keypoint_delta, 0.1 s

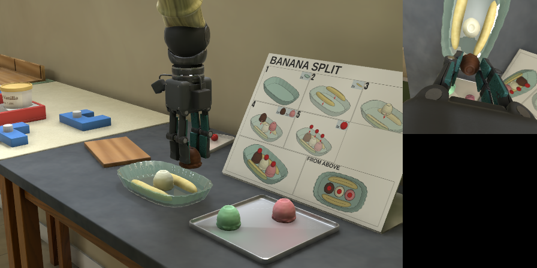R -27 362 1124, 1 100 -1, 76 0 65, 39. Base. Camera 467, 0 28 96, 100 1 0

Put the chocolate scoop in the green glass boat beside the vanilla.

R462500533502500505495500499 B500500500
